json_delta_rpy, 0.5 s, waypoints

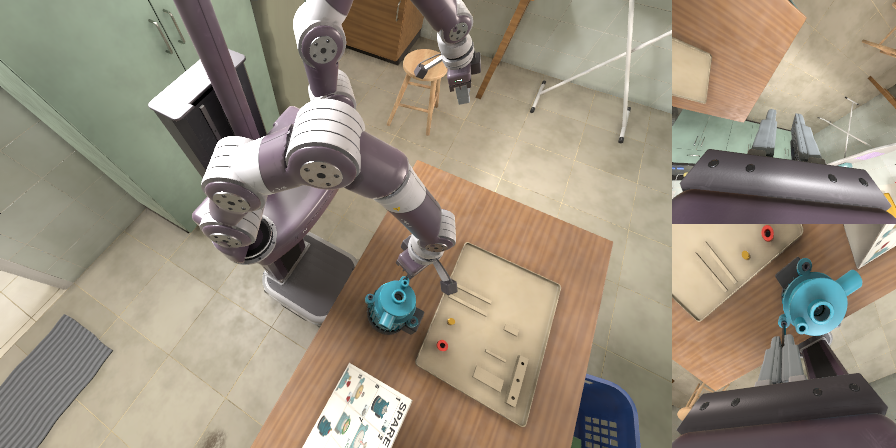R 418 -34 285, 1 0 -100, -39 -92 0, 5. L 328 430 420, 32 30 -90, -38 91 16, 24. Base. Camera 395 -318 1004, -25 37 -89, 86 51 -3

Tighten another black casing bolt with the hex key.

{"right": {"position": {"x": 0.3, "y": -0.1, "z": -6.4}, "rotation": {"roll": 0.0, "pitch": 0.2, "yaw": 0.1}, "grip": 0.00}, "left": {"position": {"x": 0.1, "y": 0.0, "z": 0.0}}, "base": {"forward": 0.1, "left": 0.1, "turn_left": 0.0}}
